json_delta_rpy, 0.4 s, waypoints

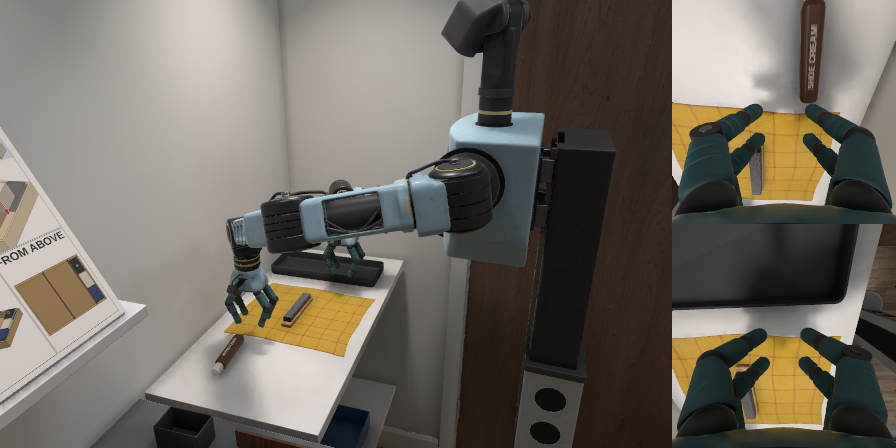R 443 -182 75, 0 0 -100, -100 -4 0, 34, tips 19 -25 131, 19 25 131, -19 25 131, -19 -25 131. L 556 120 72, 0 -1 -100, 99 11 0, 43, tips 19 30 131, 19 -30 131, -19 -30 131, -19 30 131. Base. Camera -37 970 702, 37 -85 -37, -92 -39 -3

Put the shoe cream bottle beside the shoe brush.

{"right": {"position": {"x": -0.1, "y": 0.3, "z": 0.1}, "rotation": {"roll": 0.2, "pitch": -0.2, "yaw": -0.6}, "grip": 0.31, "thumb": {"thumb_x": 0.0, "thumb_y": 0.6, "thumb_z": 0.1}, "index": {"index_x": 0.0, "index_y": 0.4, "index_z": 0.1}, "middle": {"middle_x": 0.0, "middle_y": 0.1, "middle_z": 0.2}, "ring": {"ring_x": 0.0, "ring_y": -0.1, "ring_z": 0.2}}, "left": {"position": {"x": 22.5, "y": 84.6, "z": 0.2}, "rotation": {"roll": 0.4, "pitch": -0.1, "yaw": 2.2}, "index": {"index_x": 0.0, "index_y": -0.1, "index_z": 0.0}, "middle": {"middle_x": 0.0, "middle_y": -0.2, "middle_z": 0.0}, "ring": {"ring_x": 0.0, "ring_y": -0.3, "ring_z": 0.0}}, "base": {"forward": 0.1, "left": -0.6, "turn_left": 0.0}}
